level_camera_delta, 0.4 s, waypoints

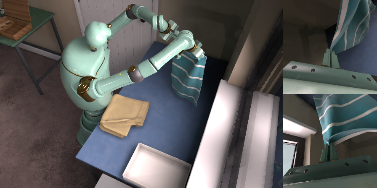R 325 824 957, 55 76 34, -53 0 85, 4. L 215 827 1130, 61 70 37, -60 71 -37, 3. Base. Camera 1338, 0 77 63, 100 0 0

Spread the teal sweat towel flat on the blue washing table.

R500500500500500500496 L500500500500500500497 B507511518
